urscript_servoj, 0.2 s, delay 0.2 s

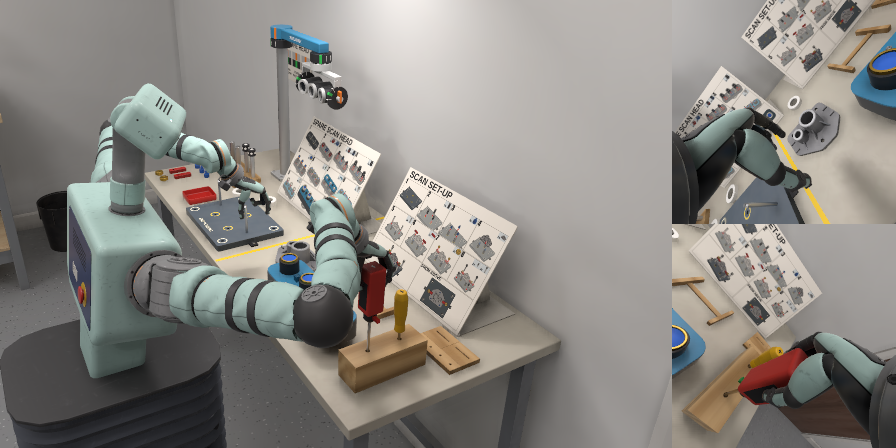R joints 83 88 -56 130 100 -93 91, 470 -252 1041, 0 -6 -100, 100 3 0, 36, tips 12 14 105, 17 62 105, 4 63 106. L joints 47 98 -36 134 86 -72 77, 442 299 970, 0 1 -100, -100 9 1, 40, tips 13 -3 105, 13 -75 105, 6 -37 62. Torso joints 210. Base. Camera -151 -1180 1746, 44 77 -46, 87 -49 1
servoj([1.4567, 1.5336, -0.9830, 2.2690, 1.7419, -1.6313, 1.5937]) # right
rq_move(140) # right
set_thumb([0.012, 0.014, 0.105]) # right
set_index([0.017, 0.062, 0.105]) # right
set_middle([0.004, 0.063, 0.106]) # right
servoj([0.8282, 1.7048, -0.6234, 2.3410, 1.5070, -1.2540, 1.3449]) # left
rq_move(127) # left
set_thumb([0.013, -0.003, 0.105]) # left
set_index([0.013, -0.075, 0.105]) # left
set_middle([0.006, -0.037, 0.062]) # left
set_torso([0.210])
set_base([0.000, 0.000, 0.0000])

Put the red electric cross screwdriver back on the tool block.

servoj([1.4506, 1.5330, -0.9853, 2.2749, 1.7320, -1.6277, 1.5988]) # right
rq_move(189) # right
set_thumb([0.015, 0.039, 0.099]) # right
set_index([0.017, 0.047, 0.102]) # right
set_middle([0.004, 0.054, 0.103]) # right
rq_move(129) # left
set_thumb([0.013, -0.004, 0.105]) # left
set_base([0.000, 0.000, -0.0001])
